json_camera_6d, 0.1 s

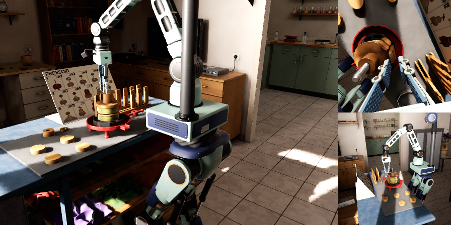R -323 -125 1413, -1 94 33, -54 -28 79, 22. Base. Camera 1363, 1 -94 -33
{"arm": {"position": [-0.323, -0.125, 1.413], "rotation": [-0.840, 0.170, -0.516, -0.543, -0.284, 0.790], "gripper": 0.022}, "base": [0.000, 0.000, 0.000]}

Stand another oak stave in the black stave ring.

{"arm": {"position": [-0.303, -0.142, 1.451], "rotation": [-0.810, 0.187, -0.555, -0.586, -0.272, 0.763], "gripper": 0.022}, "base": [0.000, 0.000, 0.000]}
